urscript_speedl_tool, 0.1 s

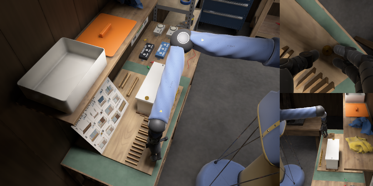R 70 1267 507, -1 100 0, 32 0 -95, 29, tips 0 -27 176, 15 25 178, -15 25 178. Base. Camera 1332, -1 79 61, 100 1 0

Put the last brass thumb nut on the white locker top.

speedl(in_tool([-0.008, -0.001, 0.024, -0.03, 0.09, 0.08]), a=5)
rq_move(206)
set_thumb([0.000, 0.000, 0.000])
set_index([0.000, 0.000, 0.000])
set_middle([0.000, 0.000, 0.000])
set_base([0.000, 0.000, 0.00])
